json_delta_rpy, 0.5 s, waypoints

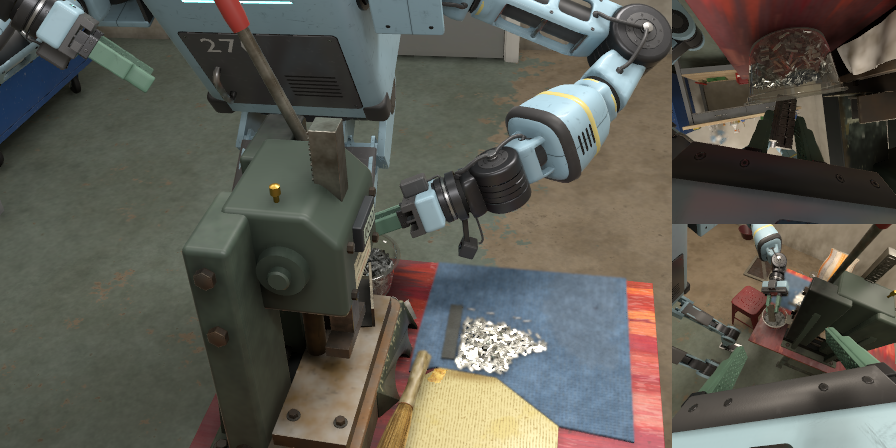R 446 -24 369, -16 73 -67, 82 47 32, 110. L 352 208 90, 25 -91 -32, 92 13 36, 30. Camera 1259 465 786, -77 -25 -59, -25 97 -8

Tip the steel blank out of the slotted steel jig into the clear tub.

{"right": {"position": {"x": -0.1, "y": -0.1, "z": 0.0}}, "left": {"position": {"x": -0.1, "y": 0.6, "z": 3.7}, "rotation": {"roll": 27.9, "pitch": -36.5, "yaw": -28.4}, "grip": 0.15}}
